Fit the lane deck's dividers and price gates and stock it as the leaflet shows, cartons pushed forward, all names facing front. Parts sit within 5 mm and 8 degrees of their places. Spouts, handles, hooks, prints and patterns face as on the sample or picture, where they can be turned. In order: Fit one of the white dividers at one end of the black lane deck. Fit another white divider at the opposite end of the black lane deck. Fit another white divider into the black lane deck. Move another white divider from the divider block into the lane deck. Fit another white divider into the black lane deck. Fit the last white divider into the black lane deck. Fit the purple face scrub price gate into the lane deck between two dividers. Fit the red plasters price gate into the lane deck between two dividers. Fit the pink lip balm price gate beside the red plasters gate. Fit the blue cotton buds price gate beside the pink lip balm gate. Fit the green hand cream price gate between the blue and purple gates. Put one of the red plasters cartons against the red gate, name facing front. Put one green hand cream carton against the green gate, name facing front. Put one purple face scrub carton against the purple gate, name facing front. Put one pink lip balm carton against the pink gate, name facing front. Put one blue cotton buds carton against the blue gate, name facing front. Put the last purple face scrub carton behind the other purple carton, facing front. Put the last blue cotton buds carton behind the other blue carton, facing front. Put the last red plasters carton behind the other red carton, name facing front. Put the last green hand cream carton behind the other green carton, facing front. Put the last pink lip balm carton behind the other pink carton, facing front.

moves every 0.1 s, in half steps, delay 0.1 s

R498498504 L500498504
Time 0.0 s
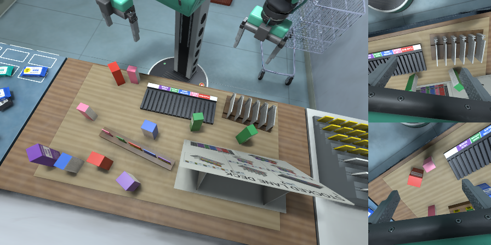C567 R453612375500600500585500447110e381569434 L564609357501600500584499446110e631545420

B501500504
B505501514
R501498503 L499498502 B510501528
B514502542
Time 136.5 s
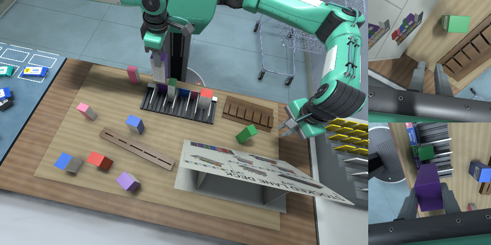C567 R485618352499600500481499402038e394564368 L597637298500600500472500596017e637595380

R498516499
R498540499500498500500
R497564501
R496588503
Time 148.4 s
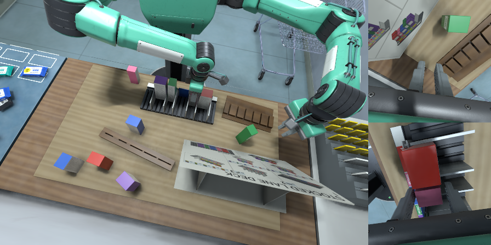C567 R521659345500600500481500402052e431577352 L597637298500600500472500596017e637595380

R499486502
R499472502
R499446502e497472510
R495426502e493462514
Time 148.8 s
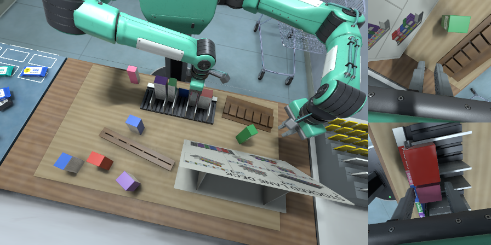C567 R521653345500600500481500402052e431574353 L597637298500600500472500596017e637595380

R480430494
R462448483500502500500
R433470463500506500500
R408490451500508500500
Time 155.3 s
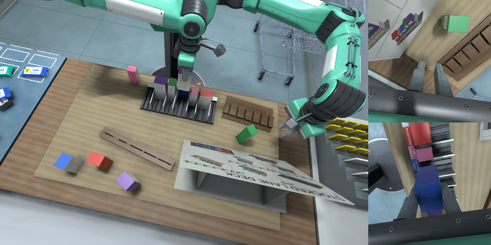C567 R509633347500600499482499402038e418563360 L597637298500600500472500596017e637595380

R498600504e515544476
R497592505500500500500e515538480
R497576505
R497552505
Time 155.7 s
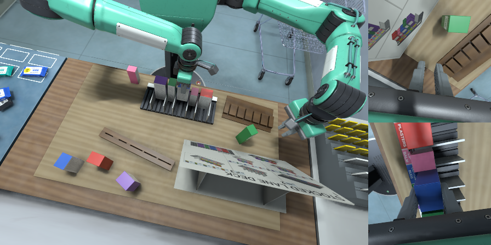C567 R509653347499600499482499402038e420571356 L597637298500600500472500596017e637595380

R498532504
R498514504
hold
hold
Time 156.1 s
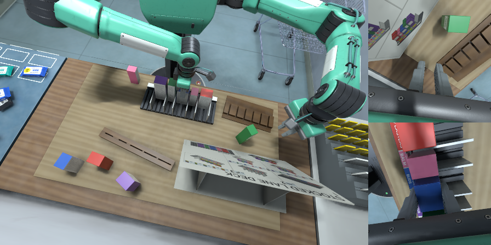C567 R509658347500600499482499402038e421573355 L597637298500600500472500596017e637595380

hold
R499498502500500500514
hold
hold
hold
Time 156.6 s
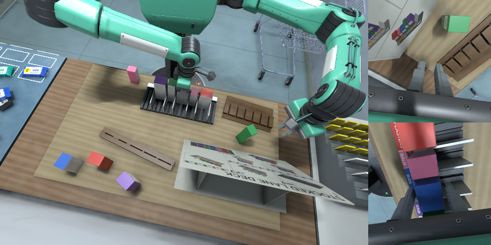C567 R509658347499600499482499402052e421573355 L597637298500600500472500596017e637595380

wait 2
R497488501
R497470501
R497444501
R496426500500500500511
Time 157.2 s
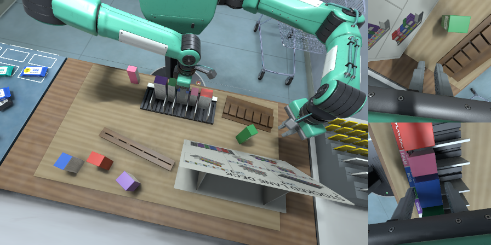C567 R509651347499600499482499402052e420571356 L597637298500600500472500596017e637595380

R489434486499494502500
R478454464501486503500
R461478431502476505500
R447494406501468507500e485520494
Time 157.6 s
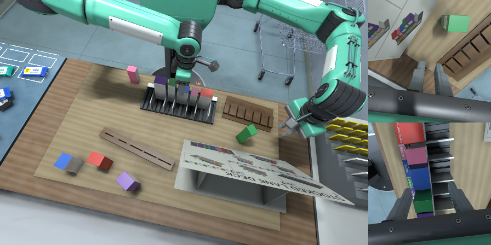C567 R505641339497600499493499400063e416569357 L597637298500600500472500596017e637595380

R439500392500464509500e488522494
R439500388499462511500e493524492
R440502388497462510500e500526491
R439504388495462509500e503526490
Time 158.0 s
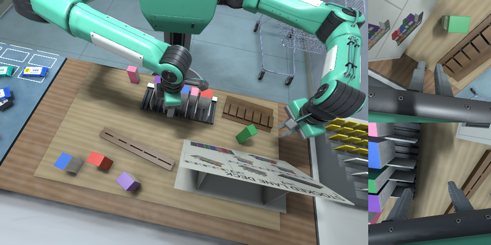C567 R492641314491600498520500402063e414573356 L597637298500600500472500596017e637595380

R438506385495460509500e508528488
R439508388495460509500e516530486
R440510386495462509500e523532485
R439510383494460508500e529534483
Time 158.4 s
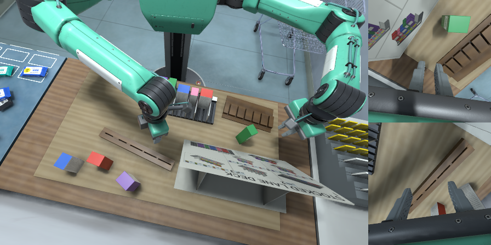C567 R479643288486599493548500412063e416579354 L597637298500600500472500596017e637595380

R440508384492460507500e533534483
R443506388492462507500
R447504397492466507500
R457504417493472505500
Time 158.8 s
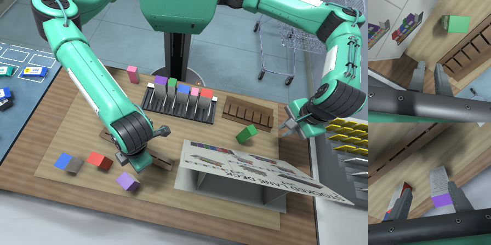C567 R467645264484598485570500429063e423586350 L597637298500600500472500596017e637595380

R470500444494480504500
R485498472495490502500
R496498491496496503500
hold
